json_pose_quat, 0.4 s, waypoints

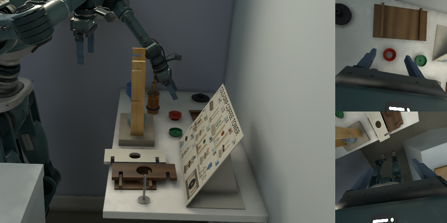R 325 -137 417, 0 0 -100, 0 -100 0, 110. L 586 325 123, 50 5 -86, 10 -100 0, 79. Base. Camera 709 -1516 890, -7 90 -42, 99 11 6
{"right": {"position": [0.325, -0.137, 0.417], "rotation": [0.001, -1.000, 0.000, -0.001], "gripper": 0.110}, "left": {"position": [0.586, 0.325, 0.123], "rotation": [0.015, -0.964, -0.046, -0.260], "gripper": 0.079}, "base": [0.000, 0.000, 0.000]}

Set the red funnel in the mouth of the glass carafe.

{"left": {"position": [0.592, 0.324, 0.035], "rotation": [0.010, -0.965, -0.042, -0.259]}}
